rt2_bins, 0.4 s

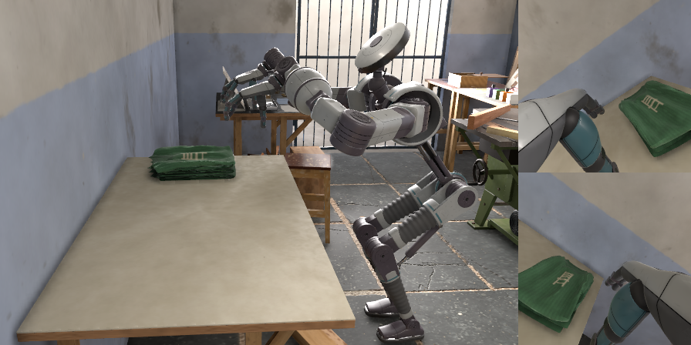R 740 -212 262, 24 1 -97, 97 5 24, 119, tips 21 -14 152, 30 130 153, 6 131 154. L 734 149 260, 24 0 -97, -97 0 -24, 119, tips 21 13 152, 30 -127 154, 5 -130 154. Base. Camera 835 2022 658, -8 -95 -31, -100 8 1

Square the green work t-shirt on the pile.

1 128 128 128 128 128 128 0 128 128 128 128 128 128 128 128 128 128 128 128 128 128 128 0 128 128 128 128 128 128 128 128 128 128 128 128
